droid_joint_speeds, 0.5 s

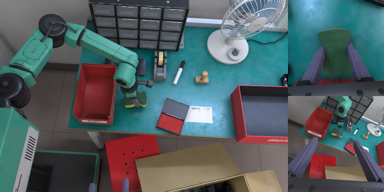R joints 53 45 -24 100 -63 88 -59, 393 -52 1127, -4 89 -46, 96 17 24, 80. L joints 83 79 -100 95 -98 62 23, 444 339 790, 21 2 -98, 8 -100 0, 44. Torso joints 697. Camera 467 -100 1819, 0 41 -91, 100 5 3

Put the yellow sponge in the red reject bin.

[0.00, 0.00, 0.00, 0.00, 0.00, 0.00, 0.00, 0.00, 0.30, 0.21, 0.34, 0.22, 0.16, 0.62, -0.12, 0.48, 0.000]
